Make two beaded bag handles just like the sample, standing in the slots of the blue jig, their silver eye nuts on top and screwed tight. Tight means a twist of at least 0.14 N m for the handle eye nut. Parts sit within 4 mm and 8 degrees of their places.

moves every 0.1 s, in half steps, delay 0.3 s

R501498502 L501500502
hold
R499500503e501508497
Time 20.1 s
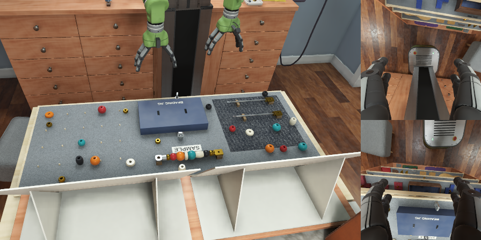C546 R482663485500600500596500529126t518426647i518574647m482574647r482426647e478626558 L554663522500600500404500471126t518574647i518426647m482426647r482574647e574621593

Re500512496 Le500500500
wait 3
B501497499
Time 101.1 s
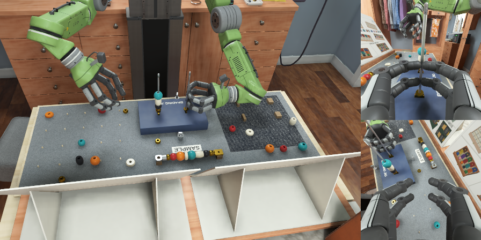C546 R458644408564576489483500401029t518477647i518523647m482523647r482477647e428601492 L513663437402499480480497598001t518509630i518493631m482491631r482508631e548624511

Lt500509500i500489500m500490500r500510500
Lr500509500
hold
hold
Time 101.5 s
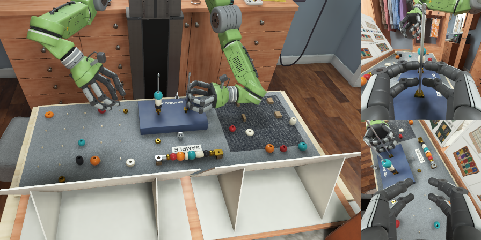C546 R458644409564576489483500401029t518477647i518523647m482523647r482477647e428601492 L513662437402499480480497598010t518514630i518488631m482487631r482513631e548624511

hold
hold
hold
L505498504
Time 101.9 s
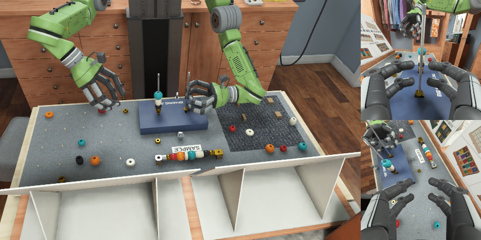C546 R458644408564576489483500401029t518477647i518523647m482523647r482477647e428601492 L513663437402499480480497598024t518520630i518480631m482480631r482520631e548624511

L523496508
L541492511
L541476511
L530462508
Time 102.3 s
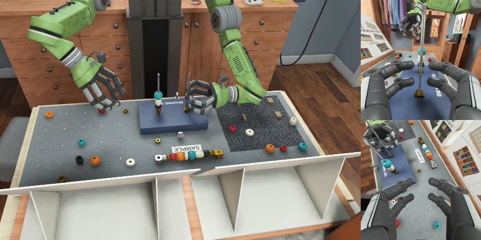C546 R458644409564576489483500401029t518477647i518523647m482523647r482477647e428601492 L513662437402499480480497598024t518520630i518480631m482480631r482520631e549623511

L516470507
hold
hold
hold
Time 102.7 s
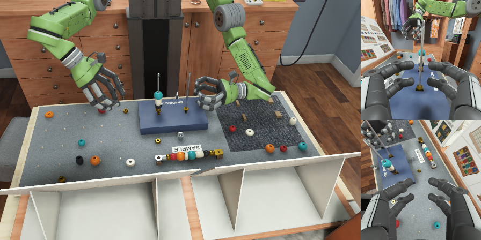C546 R458644408564576489483500401029t518477647i518523647m482523647r482477647e428601492 L521657439402499480480497598024t518520630i518480631m482480631r482520631e551621512

hold
Lt500506506i500494506m500494506r500506506e499512498
Lt500521515i500477515m500477515r500522515
L499498503t500541516i500458516m500458516r500541516
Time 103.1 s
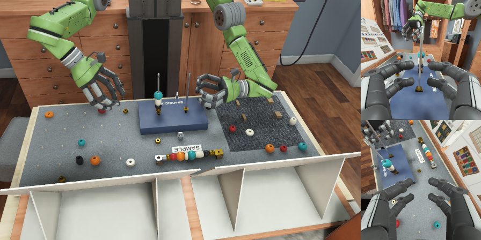C546 R458644408564576489483500401029t518477647i518523647m482523647r482477647e428601492 L521657439402499480480497598024t518520630i518480631m482480631r482520631e551621512

Lt500543510i500454509m500454509r500546509
Lt500531501
Lt500516498i500484498m500484498r500516498
Lm500495499
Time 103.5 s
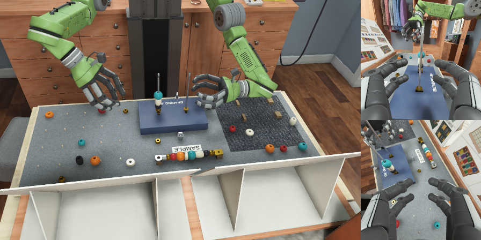C546 R458644409564576489483500401029t518477647i518523647m482523647r482477647e428601492 L521657439402499480480497598085t518550647i518450648m482450648r482550648e551622512

hold
L498496501t500495500i500502500m500503500r500498500
L492482498498494492500t500487500i500508500m500509500r500492500e485514525
L486464492497488483500t500487500i500511500m500512500r500489500e470514548
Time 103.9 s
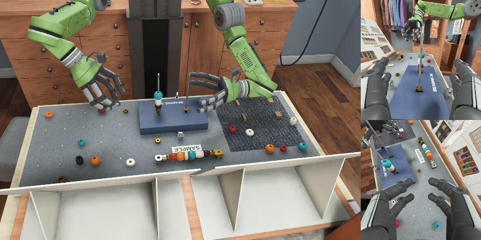C546 R458644408564576489483500401029t518477647i518523647m482523647r482477647e428601492 L521657439402499480480497598126t518574646i518426647m482426647r482573647e551622512

L479446487501482478500t500490500i500511500m500511500r500489500
L474436483507478475500t500494500i500510499m500511499r500490499
L473434481510476473500t500496500i500510499m500511499r500490499
L475434480511476475500t500496500i500511500m500511500r500489500
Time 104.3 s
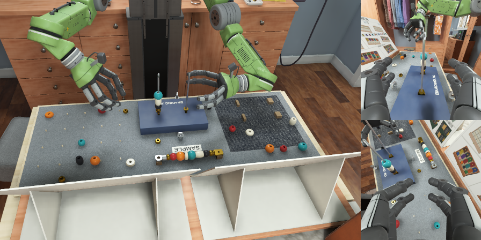C546 R458644408564576489483500401029t518477647i518523647m482523647r482477647e428601492 L519651436404509472472500596107t518560647i518437647m482438647r482562647e546623520

L474436478509476476500t500495500i500512500m500513500r500488500
L475438477511476475500t500493500i500512500m500513500r500488500
L475442477514476476500t500492500i500512500m500512500r500488500
L474448478515476478500t500492500i500512500m500512500r500488500
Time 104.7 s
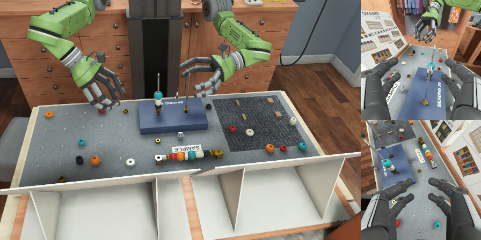C546 R458644409564576489483500401029t518477647i518523647m482523647r482477647e428601492 L513637431414530458456500590088t518554647i518450647m482452647r482549647e539620530

L473458477515478478500t500492500i500512500m500512500r500488500
L474468476515478478500t500491500i500512500m500512500r500488500e488482484
L473478474517476478500t500490500i500512500m500512500r500488500
L473490474520476479500t500488500i500506500m500505500r500494500
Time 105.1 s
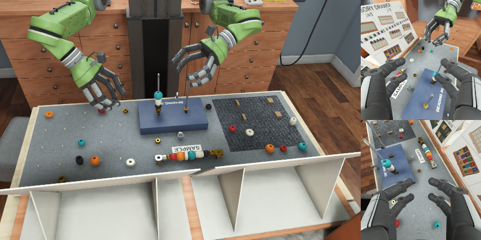C546 R458644409564576489483500401029t518477647i518523647m482523647r482477647e428601492 L508627425429549448441500581064t518544647i518465647m482466647r482535647e535615531

L475502473520478479500t500488500i500505500m500505500r500495500
L475514473520478479500t500488500i500504500r500496500
L472528472521478481500t500498499i500505499m500505499r500495499
L472542472521478481500t500496498i500511497m500510497r500489497
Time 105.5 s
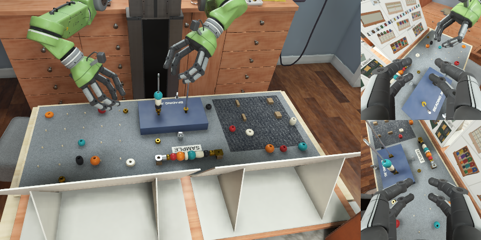C546 R458644408564576489483500401029t518477647i518523647m482523647r482477647e428601492 L503626419447566446428499569040t518531647i518475647m482476647r482525647e532610525

L473558469524478481500t500499500i500501500m500500501r500499500
L473572469525478483500t500495500i500503500m500502500r500497500
L473582469525480483500t500493499i500505498m500505498r500495498
L475588468525480483500t500498501i500497501m500497501r500503501
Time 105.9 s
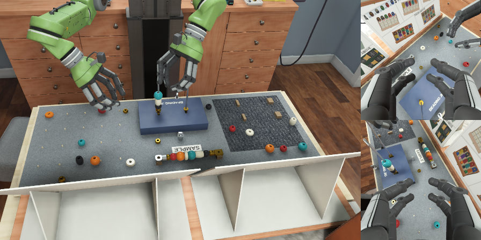C546 R458644409564576489483500401029t518477647i518523647m482523647r482477647e428601492 L498635412466581452418499557026t518524646i518483645m482483645r482517645e527607516

L476590470524480486500m500495501
L477592472523480489500t500502501
L480590477522484490500
L484588481517486493500
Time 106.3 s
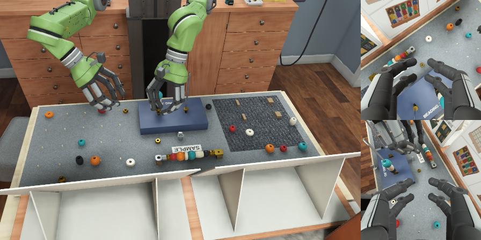C546 R458644408564576489483500401029t518477647i518523647m482523647r482477647e428601492 L492654405482592465410500544024t518521647i518481646m482481646r482519646e520603503

L493578492510492497500
L498566501
L503538505
L503514505
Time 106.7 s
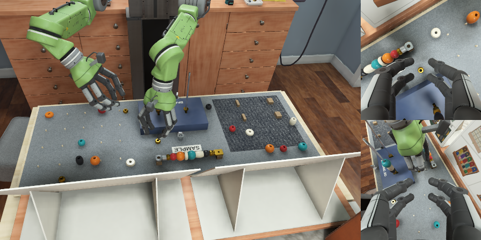C546 R457644408564576489483500401029t518477647i518523647m482523647r482477647e428601492 L489672400491597476406500534027t518522647i518479647m482478646r482521647e514601490

hold
hold
hold
hold
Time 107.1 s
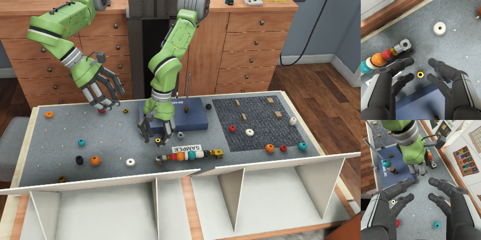C546 R458644409564576489483500401029t518477647i518523647m482523647r482477647e428601492 L489677401491597476406500534027t518522647i518479647m482478647r482521647e514603490

hold
L505500504
hold
hold
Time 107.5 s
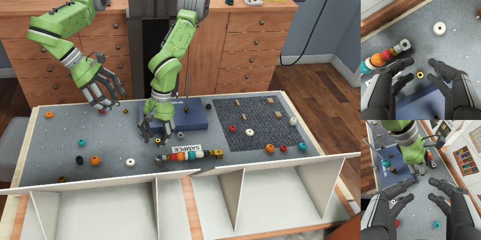C546 R457644408564576489483500401029t518477647i518523647m482523647r482477647e428601492 L489677401491597476406500535027t518522647i518479647m482478647r482521647e514603490

hold
L502508503t500495500i500505500m500505500r500495500
L503518505500498500500
L503522505t500495500i500505500m500505500r500495500
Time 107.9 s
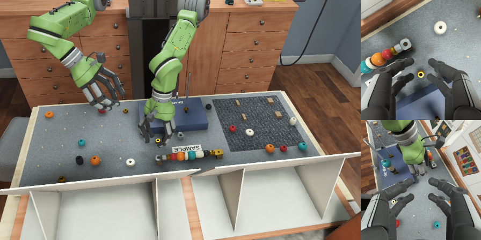C546 R458644409564576489483500401029t518477647i518523647m482523647r482477647e428601492 L489678401491597476406500534027t518522647i518479647m482478647r482521647e514603490

L500520504t500495500i500505500m500505500r500495500
L500512504t500495500i500505500m500505500r500495500
L502502503t500495500i500505500m500505500r500499500
Lt500495500i500506500m500500499
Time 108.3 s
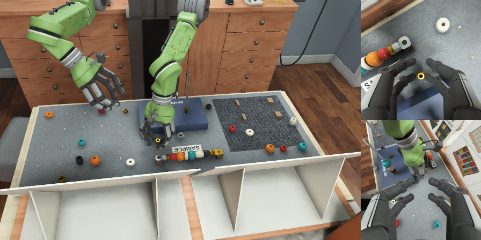C546 R458644408564576489483500401029t518477647i518523647m482523647r482477647e428601492 L489682401491597476406500534015t518515647i518484647m482484647r482516647e514604490

Lt500495500i500506500m500500499
Lt500495500i500506500
Lt500495500i500506500
Lt500498499i500504498m500505499r500495499
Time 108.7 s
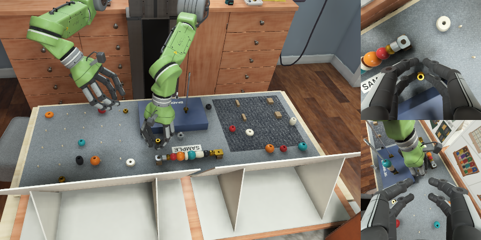C546 R458644409564576489483500401029t518477647i518523647m482523647r482477647e428601492 L489682401491597476406500534003t518509647i518490647m482484647r482516647e514604490

Lt500496497i500508495m500510497r500490496
Lt500499498i500504497m500505498r500494498
Li500503498m500504499
hold
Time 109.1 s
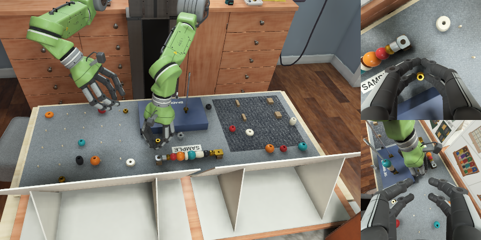C546 R457644409564576489483500401029t518477647i518523647m482523647r482477647e428601492 L489682401491597476406500534000t518507646i518494646m482485646r482515647e514604490

Lm500504499
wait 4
L502476503
L506448506500504500500
L510426513500514500500
L515420526500524500500
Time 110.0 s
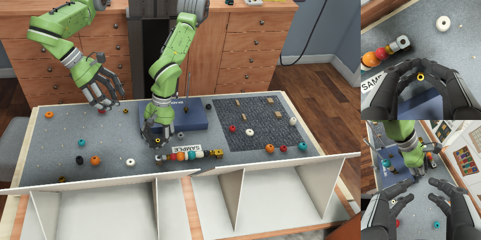C546 R457644408564576489483500401029t518477647i518523647m482523647r482477647e428601492 L489682401491597476406500534000t518507646i518494646m482485646r482515646e514604490

L519420533500532500500
L523422535500536500500
L525424534502538499500
L523424535502538499500
